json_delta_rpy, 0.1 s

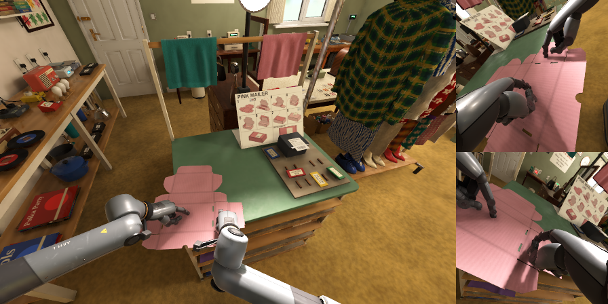R 399 -14 807, 6 8 -99, 99 -14 5, 0, tips 35 77 95, 30 110 120, 6 40 65, -13 38 60. L 436 177 814, -12 -1 -99, -73 68 8, 0, tips 35 -77 94, 30 -116 118, 6 -40 65, -13 -38 60. Base. Head -6 43. Camera 130 -9 1455, 73 -7 -68, -10 -100 0

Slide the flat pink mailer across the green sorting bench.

{"right": {"position": {"x": -1.4, "y": -0.2, "z": 0.4}, "rotation": {"roll": 0.1, "pitch": 0.2, "yaw": 0.1}}, "left": {"position": {"x": 0.1, "y": 0.8, "z": -0.2}, "rotation": {"roll": -0.1, "pitch": -0.2, "yaw": -0.3}, "index": {"index_x": 0.0, "index_y": 1.0, "index_z": 0.6}}}
